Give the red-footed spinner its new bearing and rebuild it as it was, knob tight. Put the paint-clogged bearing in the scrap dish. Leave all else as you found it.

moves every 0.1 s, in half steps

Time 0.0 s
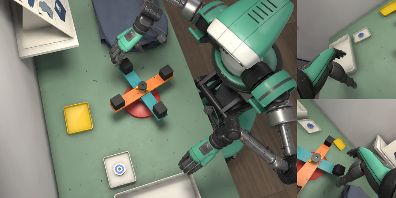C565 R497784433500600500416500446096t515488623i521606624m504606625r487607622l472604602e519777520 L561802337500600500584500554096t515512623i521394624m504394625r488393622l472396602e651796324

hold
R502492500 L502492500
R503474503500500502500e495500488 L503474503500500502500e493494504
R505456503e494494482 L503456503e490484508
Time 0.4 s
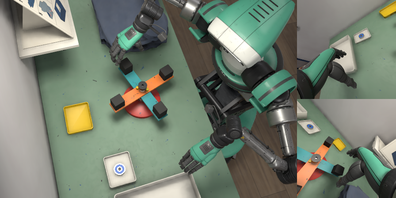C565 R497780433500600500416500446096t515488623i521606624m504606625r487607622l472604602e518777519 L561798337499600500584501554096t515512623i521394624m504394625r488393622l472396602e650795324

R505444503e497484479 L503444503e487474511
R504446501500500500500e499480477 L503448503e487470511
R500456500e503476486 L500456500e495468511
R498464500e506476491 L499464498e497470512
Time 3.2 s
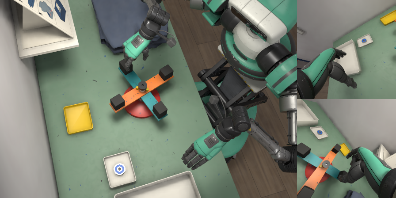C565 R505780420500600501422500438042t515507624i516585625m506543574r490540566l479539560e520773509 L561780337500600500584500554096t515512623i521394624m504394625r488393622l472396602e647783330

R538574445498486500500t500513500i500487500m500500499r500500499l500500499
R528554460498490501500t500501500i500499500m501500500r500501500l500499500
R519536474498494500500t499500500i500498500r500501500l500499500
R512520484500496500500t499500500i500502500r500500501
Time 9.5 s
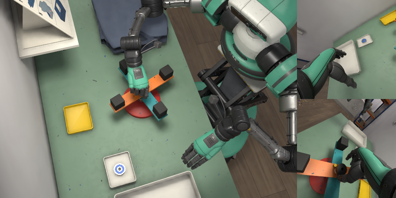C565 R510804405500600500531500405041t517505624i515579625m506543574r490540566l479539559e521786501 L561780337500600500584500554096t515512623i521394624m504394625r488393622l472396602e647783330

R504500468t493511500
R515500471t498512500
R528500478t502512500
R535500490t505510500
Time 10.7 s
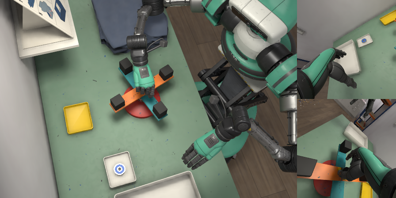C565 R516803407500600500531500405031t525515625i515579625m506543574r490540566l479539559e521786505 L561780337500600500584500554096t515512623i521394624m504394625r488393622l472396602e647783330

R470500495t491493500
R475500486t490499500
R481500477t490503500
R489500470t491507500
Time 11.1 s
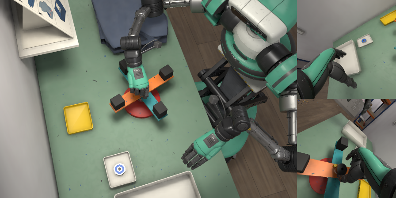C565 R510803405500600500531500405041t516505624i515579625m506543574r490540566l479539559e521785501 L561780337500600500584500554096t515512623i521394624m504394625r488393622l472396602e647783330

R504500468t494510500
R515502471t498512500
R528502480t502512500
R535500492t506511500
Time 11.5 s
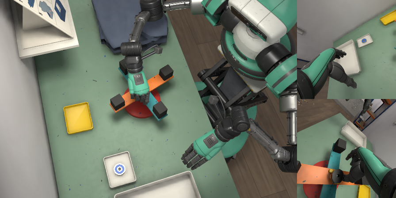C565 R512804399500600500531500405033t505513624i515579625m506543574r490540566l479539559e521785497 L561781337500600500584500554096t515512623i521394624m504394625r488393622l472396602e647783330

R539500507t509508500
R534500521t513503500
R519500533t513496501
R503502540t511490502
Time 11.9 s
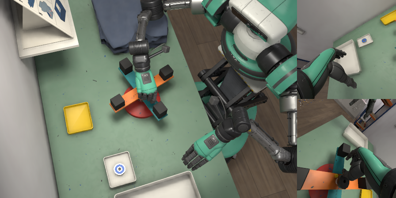C565 R519803401499600500532500405018t515528622i515579625m506543574r490540566l479539559e521786500 L561781336500600500584500554096t515512623i521394624m504394625r488393622l472396602e647783330

R488502534t506487502
R475500525t501486502
R470500513t496487501
R470500505t493490501
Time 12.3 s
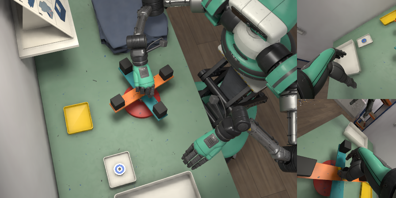C565 R515803407500600500531500405031t526515624i515579625m506543574r490540566l479539559e522786504 L561780337500600500584500554096t515512623i521394624m504394625r488393622l472396602e647783330

R472500495t491493500
R475500486t490499500
R481500477t489503500
R491502471t491508500
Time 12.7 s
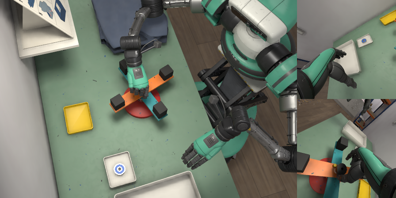C565 R510803405500600500531500405041t517505624i515579625m506543574r490540566l479539559e521786501 L561780337500600500584500554096t515512623i521394624m504394625r488393622l472396602e647783330

R504502468t494510499
R515500471t498512499e496494481
R528500478t502512500
R536500488t506511500
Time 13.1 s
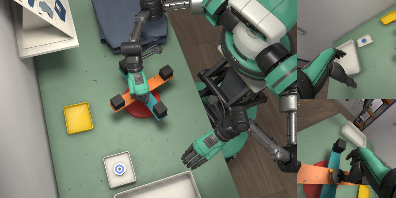C565 R512803399500600500531500405033t505513623i515579625m506543574r490540566l479539559e520785497 L561781337500600500584500554096t515512623i521394624m504394625r488393622l472396602e647783330

R528500496t510508501
Rt513503501
Rt512498501
R501502504t510495501
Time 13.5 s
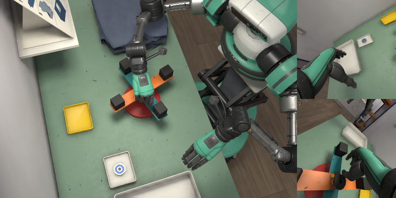C565 R516803398500600500532500405021t513525623i515579625m506543574r490540566l479539559e521785496 L561781337500600500584500554096t515512623i521394624m504394625r488393622l472396602e647783330

Rt508492502
R503502505t506490502
R513502515t504488501
R518502527t502487501
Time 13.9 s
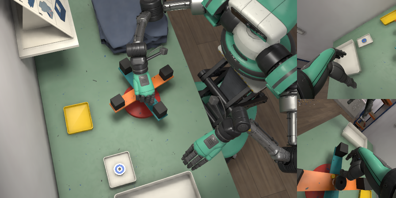C565 R517803399500600500531500405023t519524624i515579625m506543574r490540566l479539559e521785497 L561781336500600500584500554096t515512623i521394624m504394625r488393622l472396602e647783330

R512500536t501486501
R497500538t498486500
R484500533t495488500
R476500523t493492499
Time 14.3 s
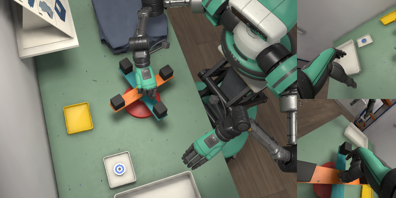C565 R518803406500600500531500405034t522512625i515579625m506543574r490540566l479539559e521786504 L561780337500600500584500554096t515512623i521394624m504394625r488393622l472396602e647783330

R473498510t492496500
R473498502t492499500
R475498494t493503500
R479500487t496506500
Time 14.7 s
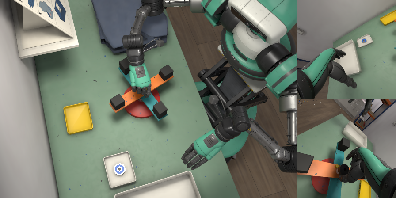C565 R512803407500600500531500405039t513507624i515579625m506543574r490540566l479539559e521785504 L561780337500600500584500554096t515512623i521394624m504394625r488393622l472396602e647783330

R485500478t499507500
R494500472t501508500
R507500471t503508500
R519502474t505508500
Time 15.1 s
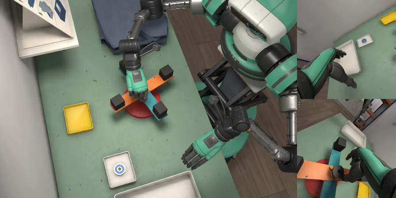C565 R510803401500600500531500405033t509513624i515579625m506543574r490540566l479539559e521785498 L561781337500600500584500554096t515512623i521394624m504394625r488393622l472396602e647783330

R529502482t506505500
R536500494t507503500
R536500511t509499500
R529502525t508496501
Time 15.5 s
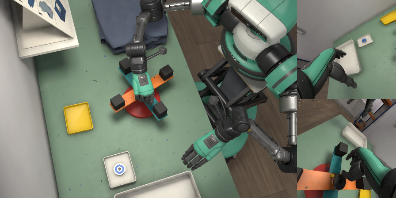C565 R516803399500600500532500405022t514524623i515579625m506543574r490540566l479539559e521786497 L561781336500600500584500554096t515512623i521394624m504394625r488393622l472396602e647783330

R514502536t506492501
R499500537t502491501
R486500532t498490501e501494529
R478500522t495492500e501492521
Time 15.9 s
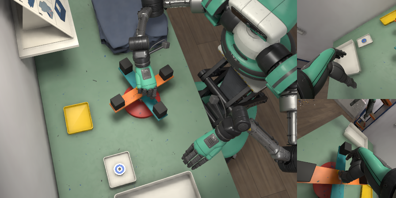C565 R518803406500600500531500405030t523516624i515579625m506543574r490540566l479539559e521786504 L561780337500600500584500554096t515512623i521394624m504394625r488393622l472396602e647783330

R472498512t493495500
R474498506t494500500i500497500
R481498510t495502500i499496500
R489498518i500495500
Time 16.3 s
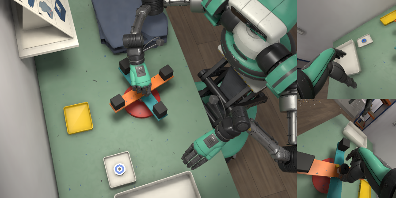C565 R513802408500600500531500405035t516509624i515576625m506543574r490540566l479539559e521785505 L561781337500600500584500554096t515512623i521394624m504394625r488393622l472396602e647783330

R493498521t499501500i500496500
R496496516i500496500
R498498508i500496500
Ri500496500
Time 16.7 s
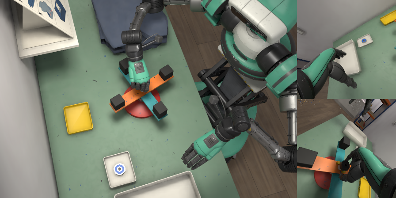C565 R512802411500600500531500405032t515511624i515572625m506543574r490540566l479539559e522785508 L561780337500600500584500554096t515512623i521394624m504394625r488393622l472396602e647783330

Ri500499500
Rt500506500i500497500
Rt501511499i501492498m500500497r500500498l500500498
Rt501515498i502487497r500500497
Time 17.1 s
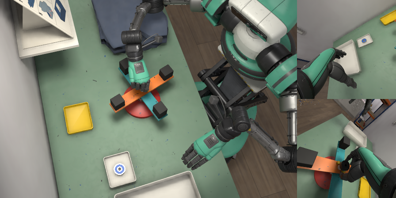C565 R512802411500600500531500405026t515516624i515570625m506543573r490540565l479539559e522785508 L561780337500600500584500554096t515512623i521394624m504394625r488393622l472396602e647783330

Rm500500497l501500497
R499490504t500510499i501485497m500500497r500500497
R499470504m500500497r500500497l501501498
R502454509t500510499m500500497l500500498
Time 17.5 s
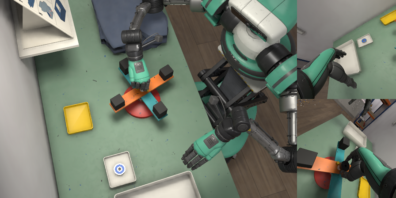C565 R511800411500600500531500405019t516521624i515567625m506543569r490540562l479540556e521784507 L561781337500600500584500554096t515512623i521394624m504394625r488393622l472396602e647783330

R507454520m500500497r500500497l500500498
R515472541500502500500t500508499i501493499m500500497l500500498
R524500572500504500500t500506499i501495499m500500497r500501497l500501498
R529520593500504500500t500507499i501494499m500501498
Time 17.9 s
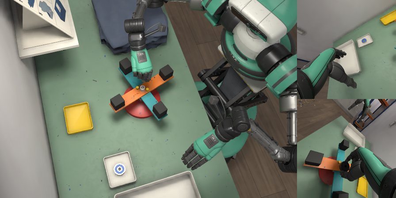C565 R514794420500600500529500404020t515520624i515567625m507543565r491540559l479540553e523782515 L561781337500600500584500554096t515512623i521394624m504394625r488393622l472396602e647783330

R533530601500504498500t500508499i501491498r499501499l500501499
R534538599500504498500t500509498i501490497m500501499r499501499l500501499
R532552590500504498500t501511498i502488497m500501499l500501499
R525570574500504498500t500513498i502487497r500501499
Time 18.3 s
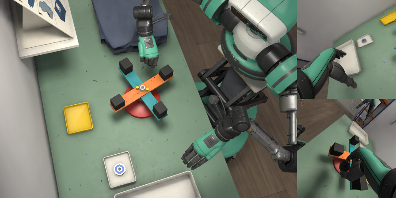C565 R521802441500600499526499404020t515520624i515566625m507545564r490542557l478541552e535778540 L561780337500600500584500554096t515512623i521394624m504394625r488393622l472396602e647783330

R516588551500504498500t500514497i502487496r500501499
R509598531502504500500t500510498i501490498m500500499l500500499
R504596515502504500500t500508499i501492498r500501499
R502586507500504500500t501510499i502491498
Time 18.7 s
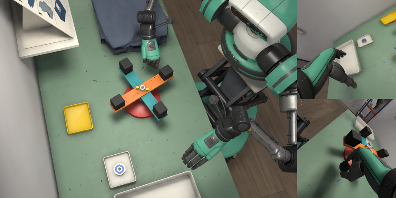C565 R524822448500600500523500403021t515520624i515566625m507545563r490542556l478542551e543772550 L561780337500600500584500554096t515512623i521394624m504394625r488393622l472396602e647783330

R501570504t501511498i502489497
R501556502t501513498i502488497
R502548500t500511498
R500538498t500506499i501493499
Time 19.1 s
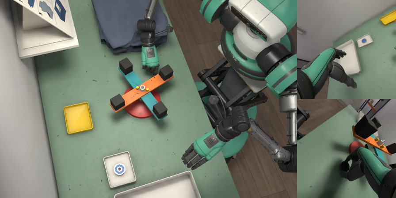C565 R524836449500600500522500403020t515520624i515566625m507545563r490543556l478542551e544775550 L561780337500600500584500554096t515512623i521394624m504394625r488393622l472396602e647783330

R500522498t500501500i500499500
R500510500t500499500i500501500
Rt500498500i500501500
Rt500498500i500502500
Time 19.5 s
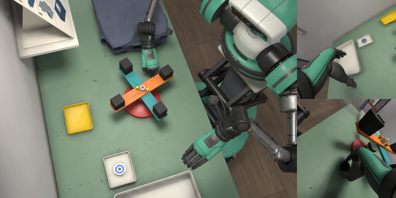C565 R524839449500600500522500403023t515519624i515568626m507545562r490543556l478542551e543776549 L561780337500600500584500554096t515512623i521394624m504394625r488393622l472396602e647783330

Rt500497500i500503500
Rt500494500i500510500m500499503r500499502l500499502
Rt500491500i500513500m500499506r500499504l500499503
Rt500494500r500497505l501497504
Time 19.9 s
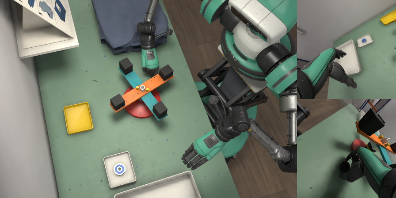C565 R524839449500600500522500403033t515513624i515577626m507544565r490542558l478541552e543776549 L561780337500600500584500554096t515512623i521394624m504394625r488393622l472396602e647783330

Rt500498500m500500506r500499506l501499505
Rt500501500m500500506 Lm500502500
Rr500500504l500500503 Li498500500m500519499r500511501l500502501
Li496500500m500544485r500542494l502524507
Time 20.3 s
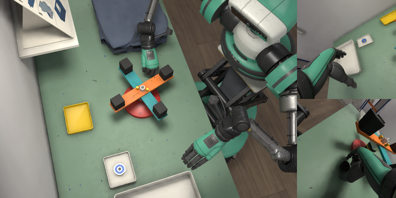C565 R524839449500600500522500403037t515511624i515582626m507544573r490541564l478539557e543776549 L561780337500600500584500554096t515512623i521394624m504400625r488396622l472396603e647783330

Rm500500501r500500502l500500502 Li495500500m501555462r502563467l506554496
Rr500500501 Lm502540456r503550448l507561468
Li498500500r502523457l505538455
Lm501504488l501510466
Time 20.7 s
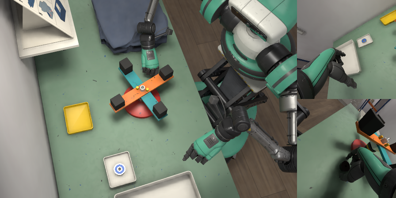C565 R524839449500600500522500403037t515511624i515582626m507544574r490540566l478539559e543776549 L561780337500600500584500554071t515512623i516396624m506456581r490460575l479462577e647783330

Lm501501494l500499484
Li500501500m500500495r500499495
R500480500 L493502513t500494501i500506501l501500497
R500452500 L482506533500498500500t500489501i500511501
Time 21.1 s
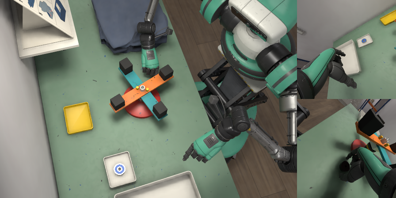C565 R524837449500600500522500403037t515511624i515582626m507544574r490540566l478539559e543775549 L560781338500600500584500554069t515511623i515397624m506456574r490460567l479461561e646783330

R494426499500510500500 L469512552500496500500t500488501i500514501e462496503
R485412494500528500500 L459514566500496500500t500487500i500514500e454490503
R478402490500544500500 L453516575500496500500t500487500i500511500e447482506
R474400490500552498500 L453518577500496502500t500494500e447480508
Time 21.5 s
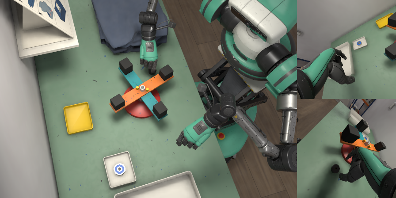C565 R521820448500600500504500400037t515511624i515582626m507544574r490540566l478539559e545770551 L552784351501600500583499556044t515494624i516415625m506456574r490460566l479461560e637781331

R470400489500556500500 L455518576500496502500i500501500e446476510
R470402487500560500500 L455518576500496500500t500490500i500511500m500500499r500500499l500500498e439480514
R463408483500560500500e467518467 L453516575500496500500t500498500i500501500m501500500r501500500l500500499e438474518
R456420479498556500500 L453518575500496500500t500493500i500507500r500500499e437476524
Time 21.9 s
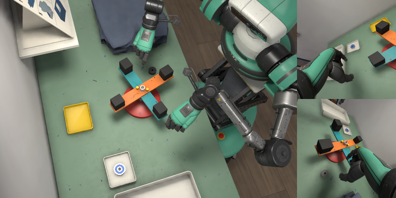C565 R514799445500600500462500408037t515511624i515582626m507544574r490540566l478539559e541771547 L543788367500600499581500559032t515487624i515422625m506456574r490460566l479461559e624776334

R439446473500554500500 L453518575502496500500t500502500i500495500m500500501r500500501l500500501e440472527
R418480464500554500500 L455518574502496500500e439476531
R419500462500548500500 L462512563500496502500e450472527
R438508468500538500500 L472512547e464478522
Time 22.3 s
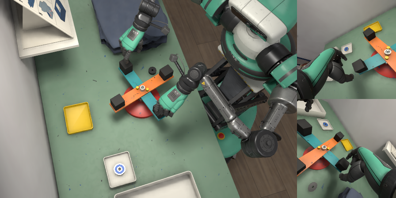C565 R499792438500600500430500429037t515511624i515582626m507544574r490540566l478539559e530778532 L533792383500600499579500561036t515488625i515418625m506456575r490460567l479461560e611770341

R462506480500524500500 L483504529
R480506491500514500500 L492502515
R491502496 L498500508
hold
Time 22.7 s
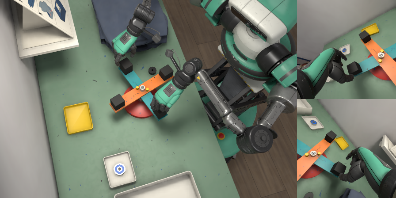C565 R493793435501600499421500438037t515511624i515582626m507544574r490540566l478539559e527779527 L531793387500600499579501561037t515489625i515418625m506456575r490460567l479461560e608769343

hold
hold
hold
R501516502501504502500 L499516498500502500500
R503532505501508502500 L497532495502506500500
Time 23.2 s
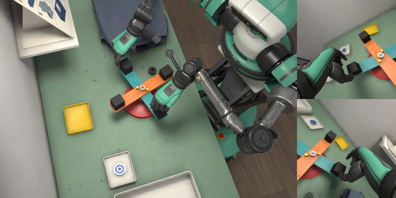C565 R493794435500600500421500439037t515511624i515582626m507544574r490540566l478539559e527780527 L530794387500600499579501561037t515489625i515418625m506456575r490460567l479461560e608769343

R503540505500508500500 L499538496502508500500
R501538502500506500500t500502500i500498500 L501536496t500497500i500503500
R501536502t500508500i500492500 L500534498500502500500t500491500i500508500
R500530502t500512500i500489500 L500530500t500488500i500512500
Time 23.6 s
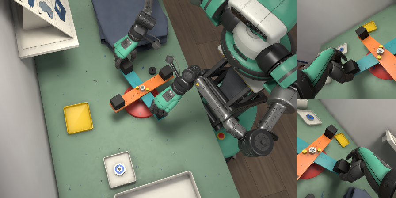C565 R493802436499600500418500443033t515513625i515579626m507544574r490540566l478539559e529782530 L530802386500600500581500558032t515485625i515421625m506456575r490460567l479461560e610774341

R500520500t500511500i500488500 L500520500t500489500i500512500
R500510500t500510500i500486500 L500510500t500490500i500512500
Rt500505499i500493498 Lt500495499i500505499m500500499r500500499
Rt502518495i503481494m500500498r500500498l501500498 Lt501482495i502518495m500500497r500500497l500500498
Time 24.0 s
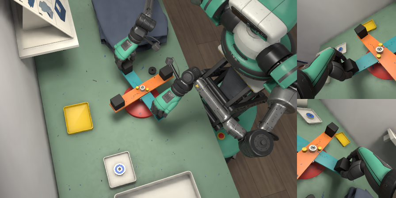C565 R493805436499600500418499443022t515520625i514571627m507544574r490540566l478539559e529782530 L530804386499600500582500558022t515479625i515428626m506456574r490460566l479461560e611775341

Rt503531489i505470487m500500497r500500497 Lt503469489i505530488l501500497
Rt503534488i505468487m500500497l501500497 Lt503466488i505533487m500500497r500500497
R500496500t503536487i506466486m500500497r500500497 L500498500t503464487i504534486m500500497r500500497l501499497
R500476498m500500497r500500497l501500498 L500476502m500500497r500500497
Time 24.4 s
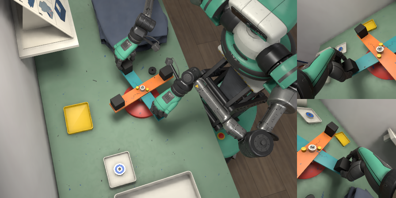C565 R493805437499600500418500443021t517521624i518569625m507544570r490540563l479540556e529782530 L530804386500600500581500558020t516478624i516430625m506456570r490460563l479461557e611775341

R503452497m500500497r500500497l500500498 L500452502m500500497r500500497l500500498e493472502
R502432499t503535488m500500497r500500497l500500498 L501432502m500500497r500500497l500500498
R504426501 L502426500
R502426499m500500497r500501497l500501498 L502426500t503465487m500500497r500499497l500499498
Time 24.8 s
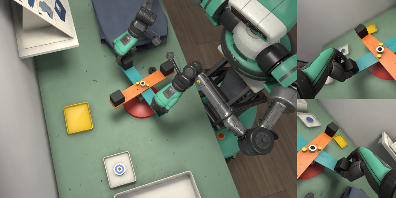C565 R493794436500600500418500443021t515521624i515569625m507544567r490540559l479540554e527780527 L530793386500600500581500558020t516478624i517430625m506456567r490460559l479460554e609769342

R505432497 L505432497500502500500
R526450486500504500500 L518452484500506500500m500500497l500499498
R549476475500508500500t504536487m500501498r499501499l500501498 L533476465500510500500m500499498r499499499
R566504465500510500500 L544504453500512500500
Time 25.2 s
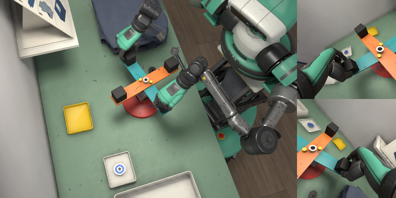C565 R498784434500600500417500445021t515521624i515569625m507544564r490541557l479541552e524778521 L533783382500600500583500555020t516478624i517430625m506456563r490459557l478459552e612766340

R573524462500512502500 L550524448500512500500e573520460
R571536462500512500500r500501499 L547536450500512500500t503465487r500498499l500499499e581522462
R569540463500512500500 L546540454500514500500e582524468
R566544467500514500500e491502463 L544544455500514500500e582524475
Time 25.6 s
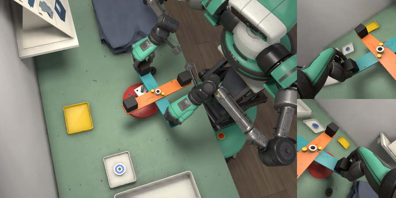C565 R513791425499600500412500453021t515521624i515569625m507545563r490542556l478541551e522781512 L543790371500600500588500548020t516478624i517430625m506455563r490457556l478458551e629771332

R566546467500514500500e489482469 L539546456500514500500e583522481
R565548468500514500500e490480465 L537548458500514500500e581518487
R563554470500512500500e491482459 L537554459500514498500e579516490
R561556469500512500500e490476454 L534556461500514498500
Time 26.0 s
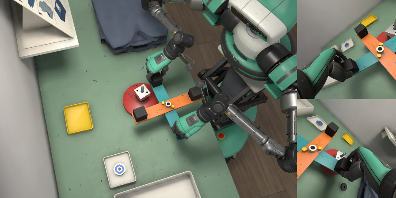C565 R527803419499600501408499462021t515521624i515569625m507545563r490542556l478541551e520778505 L552802362500600500592500539020t516478624i517430625m506455563r490457556l478458551e646775329

R559554469498512500500e492470449 L534554463500514500500
R559554469499512498500e494466441 L534554463500512500500
R558556471500512498500e498466434 L533556465500512500500
R551552475500512500500e501468435 L528554468500512500500
